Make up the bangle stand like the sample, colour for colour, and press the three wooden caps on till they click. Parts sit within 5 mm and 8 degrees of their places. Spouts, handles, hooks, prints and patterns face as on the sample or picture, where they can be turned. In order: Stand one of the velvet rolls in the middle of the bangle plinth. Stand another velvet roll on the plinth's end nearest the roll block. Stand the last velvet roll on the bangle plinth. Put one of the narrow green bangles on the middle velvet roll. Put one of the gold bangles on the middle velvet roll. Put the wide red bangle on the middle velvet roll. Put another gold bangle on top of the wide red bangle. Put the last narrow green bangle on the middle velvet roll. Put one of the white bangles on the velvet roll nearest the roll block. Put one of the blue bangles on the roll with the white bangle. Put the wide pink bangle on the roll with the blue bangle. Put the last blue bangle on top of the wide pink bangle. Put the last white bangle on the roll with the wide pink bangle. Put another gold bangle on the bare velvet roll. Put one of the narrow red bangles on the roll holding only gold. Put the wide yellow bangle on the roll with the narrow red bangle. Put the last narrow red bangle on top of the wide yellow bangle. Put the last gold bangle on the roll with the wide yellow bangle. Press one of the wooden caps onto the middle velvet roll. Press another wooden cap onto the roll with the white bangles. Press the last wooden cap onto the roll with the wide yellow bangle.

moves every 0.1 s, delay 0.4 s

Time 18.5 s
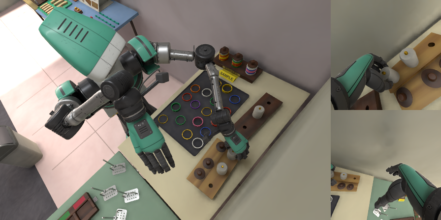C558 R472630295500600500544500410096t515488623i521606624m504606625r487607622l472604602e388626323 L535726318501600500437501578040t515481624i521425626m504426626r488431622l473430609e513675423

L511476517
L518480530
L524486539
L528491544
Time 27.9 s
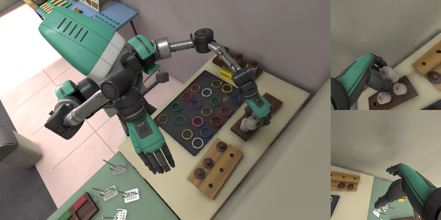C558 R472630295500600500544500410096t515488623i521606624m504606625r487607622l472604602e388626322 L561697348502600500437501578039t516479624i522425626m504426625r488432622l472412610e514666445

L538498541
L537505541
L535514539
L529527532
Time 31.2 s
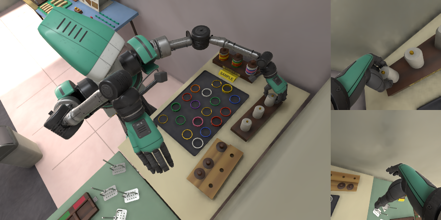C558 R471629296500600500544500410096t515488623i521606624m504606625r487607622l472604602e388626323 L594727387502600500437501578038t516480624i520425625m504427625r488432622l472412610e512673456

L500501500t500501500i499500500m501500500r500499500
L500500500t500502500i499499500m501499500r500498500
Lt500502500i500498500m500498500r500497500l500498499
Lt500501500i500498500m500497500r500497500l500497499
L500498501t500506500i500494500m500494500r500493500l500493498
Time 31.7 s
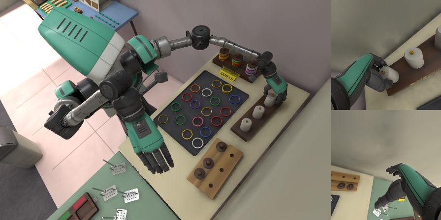C558 R471630295500600500544500410096t515488623i521606624m504606625r487607622l472604602e388626323 L594727387501600500437500578041t516481624i521424626m504426625r488432622l472412610e512673456

L500490500t499507500i500493500m500493500r500489500l499491497
L498480499i500495500r500489500
L487471494500503500500i501499500r500492500l500498499
L474467488500506500500l501501500
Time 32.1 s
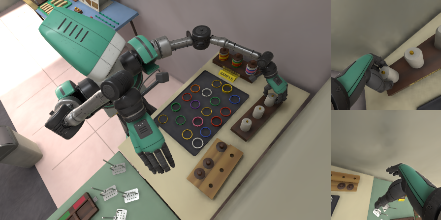C558 R472630295500600500544500410096t515488623i521606624m504606625r487607622l472604602e388626323 L594727387501600501437500578047t516484624i520421626m504423625r488428622l472410609e512673456

L462470482500508500500l501502501
L454477480500508501500l500501501
L451481478500509501500l500501501
L450483477500509501500l500503501
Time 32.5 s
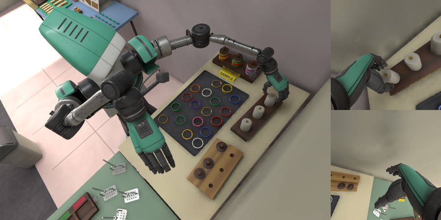C558 R472630295500600500544500410096t515488623i521606624m504606625r487607622l472604602e388626323 L587714383501600501442500581057t515490624i521417626m504417625r488417622l473407608e511671459

L450485477500509501500l500503501
L450485477500509501500l500503500
L451485477500508501500l499501500
L453486478500508501500l500505500e502495497
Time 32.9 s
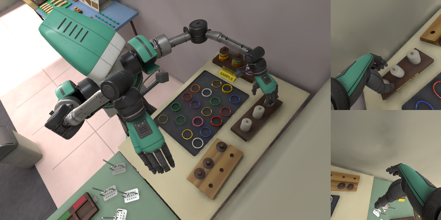C558 R472630295500600500544500410096t515488623i521606624m504606625r487607622l472604602e388626323 L569707375501600501451500587058t515490624i521417626m504417625r488416622l473410609e509669465

L460488481500507501500l499500499
L469490486500506500500l499497498
L478494490500504500500l499495498
L487497494500502501500l499496498
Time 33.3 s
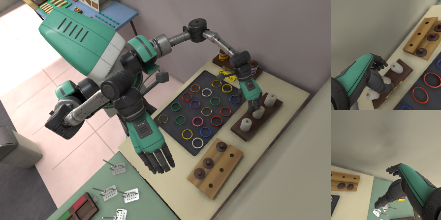C558 R472630295500600500544500410096t515488623i521606624m504606625r487607622l472604602e388626323 L547701364501600501463500593058t515490624i521417626m504417625r488416622l474419611e509668465

L494499497500501501500l499496498
Ll499496498
Ll499496498
Ll499497498
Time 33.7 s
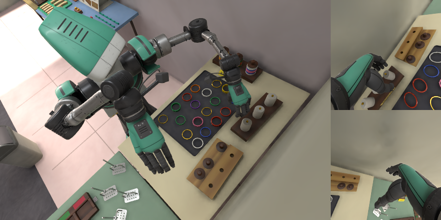C558 R472630295500600500544500410096t515488623i521606624m504606625r487607622l472604602e388626323 L539698360501600501467500594058t515490624i521417626m504417625r488416622l474418611e510667463

Ll499497498 B500501501
Ll499497498 B497506507
Ll499496498 B491514520
Ll499496498 B485524533
Ll499496498 B481531543
Ll499497498 B479534547
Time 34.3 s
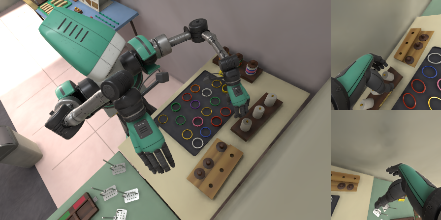C558 R472630296500600500544500410096t515488623i521606624m504606625r487607622l472604602e389626323 L539698360501600501467500595058t515490624i521417626m504417625r488416622l473418611e510667465

Ll499497498 B479533546
L498499499l499497498 B482529539
Ll499496498 B487521529
Ll499496498 B494510515
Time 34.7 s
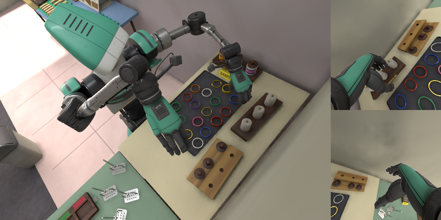C558 R488630316500600500553500415096t515488623i521606624m504606625r487607622l472604602e405626337 L549698387501600501458500591058t515490624i521417626m504417625r488416622l473418611e509667491

Ll499496498
hold
hold
Ll499497498
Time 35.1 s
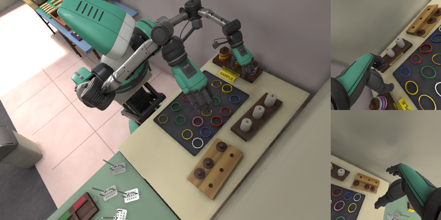C558 R503629341500600499562500421096t515488623i521606624m504606625r487607622l472604602e416626349 L555698417501600500449500586058t515490624i521417626m504417625r488416622l473418611e506667512

Ll499497498
Ll499497498
Ll499496498
Ll499496498
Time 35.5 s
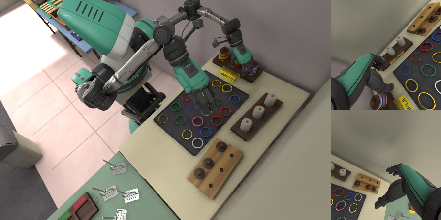C558 R502630338500600500562500421096t515488623i521606624m504606625r487607622l472604602e415626348 L555698415501600501449499586058t515490624i521417626m504417625r488416622l473418611e506667511

Ll499496498
Ll499496498
L498499500t500503500i500496500m500496500r500496500l499493498
L492498497500502500500t500506500i500494500m500494500r500494500l500493498
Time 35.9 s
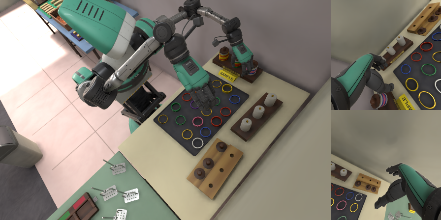C558 R503630339500600500562500421096t515488623i521606624m504606625r487607622l472604602e415626349 L555698416501600501449500586058t515490624i521417626m504417625r488416622l473418611e506667511

L484501492500504500500
L474512487500506500500m500497500l499494498
L467523483500507500500t500501500l499495498
L464530482500508500500
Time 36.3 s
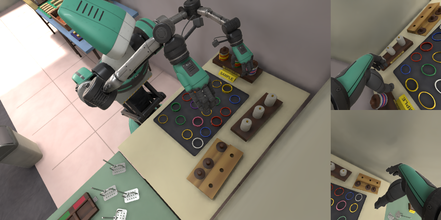C558 R503630339500600500562500421096t515488623i521606624m504606625r487607622l472604602e415626349 L555698416501600501449500586061t515491624i521415626m504415625r488414622l473416611e506667511

L463534482500508500500
L465537483500508500500
L468538484499508500500
L473540487499508500500
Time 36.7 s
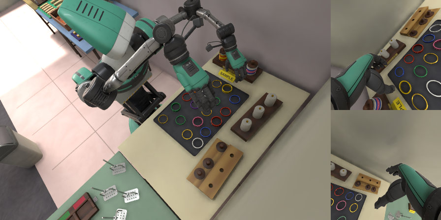C558 R503630339500600500562500421096t515488623i521606624m504606625r487607622l472604602e415626349 L543704410501600501457500590069t515496624i521411626m504411625r488411622l473413610e506668511

L479539491500507500500
L487535495500506500500
L493528497
L498519499
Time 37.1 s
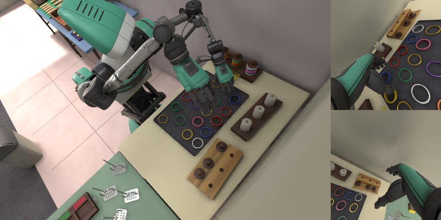C558 R503630339500600500562500421096t515488623i521606624m504606625r487607622l472604602e415626349 L530720402501600500468500595069t515495624i521411626m504411625r488411622l473413610e507672509

L499511500500501500500
L500505500
hold
hold
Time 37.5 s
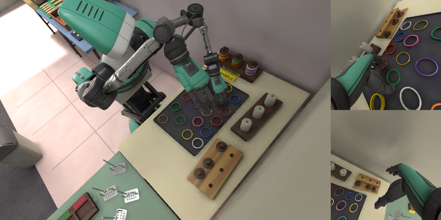C558 R503630339500600500562500421096t515488623i521606624m504606625r487607622l472604602e415626349 L525734400501600500474500597069t515495624i521411626m504411625r488411622l473413610e508675507

L500504500499500500500t500498500m500501500l499497499
L501509500r500504500l499500500
L501513501499500501500t500490500i499504500m500503500
L500513500t500497500i500501500m500502500r500501500l499498499e501500498
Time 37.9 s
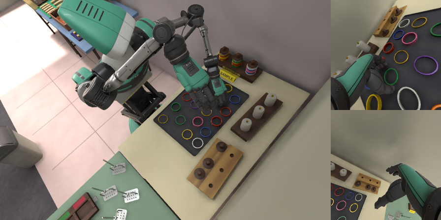C558 R503630339500600500562500421096t515488623i521606624m504606625r487607622l472604602e415626349 L525736400501600500475500597069t515495624i521411626m504411625r488411622l473413610e508675507

L500511500t500494500i500502500m500502500r500501500l499498499
L500507500t500502500i500502500
Li500502500m500501500l500501500
Lt500502500l499497499
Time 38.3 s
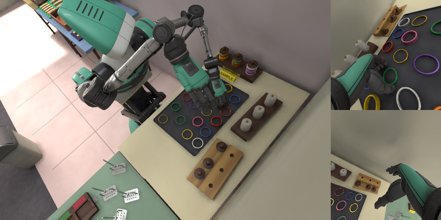C558 R503630339500600500562500421096t515488623i521606624m504606625r487607622l472604602e415626349 L525740400500600499475501597062t515490624i521413626m504413625r488414622l473415610e508676507

Lt500503500m500501500
Ll499494498
Lt500498501i500502500m500503501r500502500
Lt500495501i500504500m500505501r500505500l499497498
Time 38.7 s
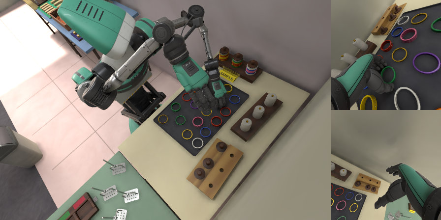C558 R502630339500600500562500421096t515488623i521606624m504606625r487607622l472604602e415626349 L525742400501600499476501597060t515489624i521415626m504414625r488414622l473418611e508676506

Lt500495500i500504500m500505500
L500503501t500496500i500505500m500505500r500505500
L500503501i500505500m500505500r500505500l499497498
Lt500501500i500500499m500505500r500505500l499497498
Li500499500m500505500r500506500l499492498
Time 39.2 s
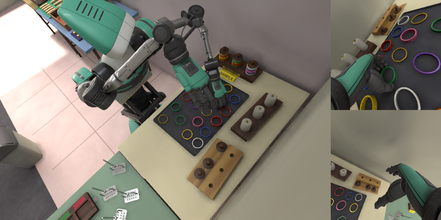C558 R502630339500600500562500421096t515488623i521606624m504606625r487607622l472604602e415626349 L525742400501600499476501597056t515489625i521418626m504417626r488418622l473417611e508676506

Lt501499500i500501500m500501500r500503500
Lt501495500i500504500
hold
hold
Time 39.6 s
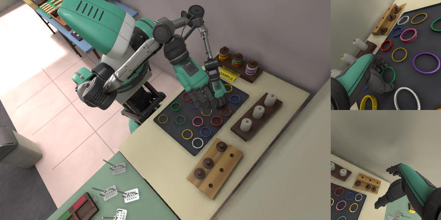C558 R503630339500600500562500421096t515488623i521606624m504606625r487607622l472604602e415626349 L525742400501600499476502597055t515490625i521419625m504420625r488424622l473416611e508676506

Li500502500m500502500
L500502501
L500498501
L501492500
L507482496
L514475491
L524472484
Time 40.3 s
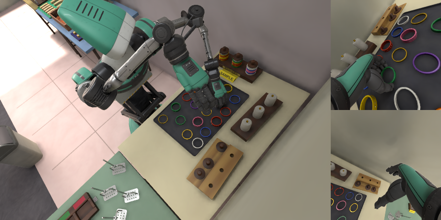C558 R503630339500600500562500421096t515488623i521606624m504606625r487607622l472604602e415626349 L525742400500600499476501597054t515489625i521420625m504420625r488426622l472409609e508676507

L533472478
L538474475
L540476474e511497468
L540477474t499495500i500503500r500501499e510495466
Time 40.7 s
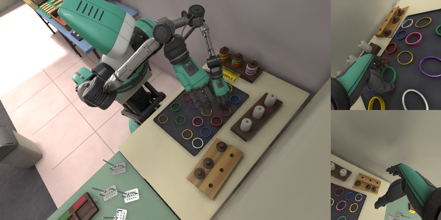C558 R503630339500600500562500421096t515488623i521606624m504606625r487607622l472604602e415626349 L531733396500600499475501597053t515489625i521420625m504420626r488426622l472409609e510675504

L540477474
L540479474
L540479474500499499500
L539481474
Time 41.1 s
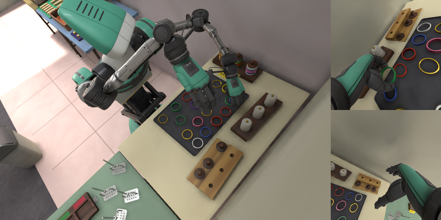C558 R503630339500600500562500421096t515488623i521606624m504606625r487607622l472604602e415626349 L548722386500600499475501597053t515489625i521420625m504420626r488426622l472409609e515674490

L538485476
L532492480
L524499485
L514505492
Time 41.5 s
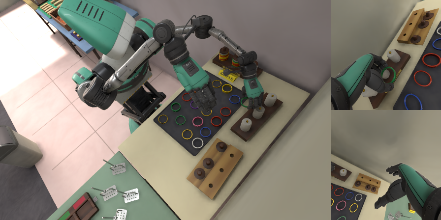C558 R503630339500600500562500421096t515488623i521606624m504606625r487607622l472604602e415626349 L564714376500600500475500597053t514489625i521421626m504420626r488427621l472409609e517673472

L506508498
hold
L500502501
hold
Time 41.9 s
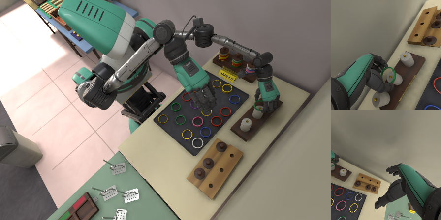C558 R503630339500600500562500421096t515488623i521606624m504606625r487607622l472604602e415626349 L575713369500600500475500597053t514489625i521421626m504420626r488427621l472409609e516671456

hold
L499507500501500499500
L499516501
L499525501e500507502
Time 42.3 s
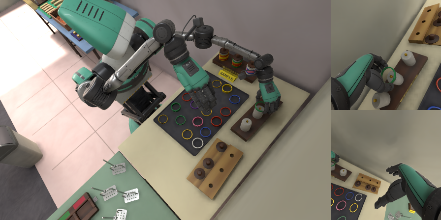C558 R503630339500600500562500421096t515488623i521606624m504606625r487607622l472604602e415626349 L575714369500600500475500597053t514489625i521421626m504420626r488427621l472409609e516672456

L500531501
L500534500t501496499
L500534500
L500525500
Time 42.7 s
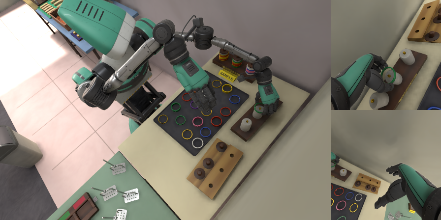C558 R503630339500600500562500421096t515488623i521606624m504606625r487607622l472604602e415626349 L575720369501600501475500597053t514489625i521421626m504420626r488427621l472409609e516674457

L499516500
L499507500
hold
hold
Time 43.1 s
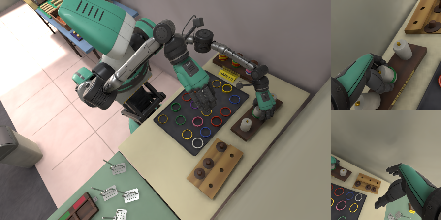C558 R503630339500600500562500421096t515488623i521606624m504606625r487607622l472604602e415626349 L575734369501600501475500597053t515489624i521421626m504420626r488427621l472409609e515680455

hold
L500500500t500496500i499502500
Lt500499500i500501500m500501500
Lt500501500i500499500m500499500
Lt500501500i500498500m500498500r500498500l500499499
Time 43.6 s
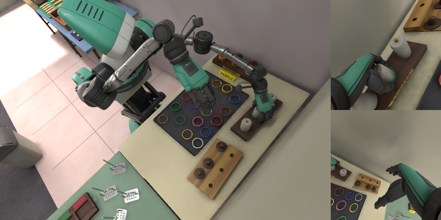C558 R503630339500600500562500421096t515488623i521606624m504606625r487607622l472604602e415626349 L575735369501600500475500597053t515489624i521421626m504420625r488427621l472409609e514681455

Lt500502500i500497500m500497500r500497500l500498499
L500498500t500502500i500497500m500497500r500496500l500497499
L500490500t500505500i500492500m500492500r500492500l500493498
L500478500i500492500m500492500r500487500
L500463500i500494500m500494500
L497453500500501500500i500498500m500498500l500499500
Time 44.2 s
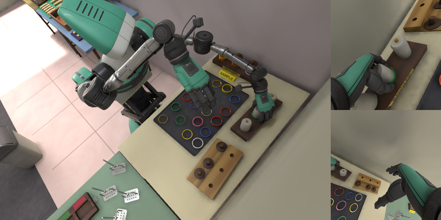C558 R503630339500600500562500421096t515488623i521606624m504606625r487607622l472604602e415626349 L575735369501600501475500597059t515492624i521418626m504418625r488423621l473409609e514681455

L485453500499503500500l500501500e505480515
L470461501498505500500l500502501
L456476502498507500500l500503501
L447491503498507501500
